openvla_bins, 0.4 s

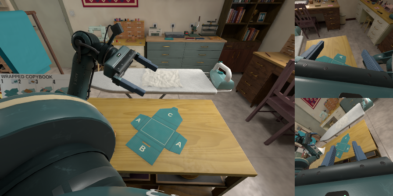R 392 98 113, -24 -28 93, 89 33 33, 48. L 2 -61 374, 87 48 9, -34 72 -60, 110. Base. Head 44 38. Camera 538, 0 -78 -62

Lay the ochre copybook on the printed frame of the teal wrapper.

100 122 199 110 134 132 0 72 171 158 121 88 131 255 128 128 128 128 128
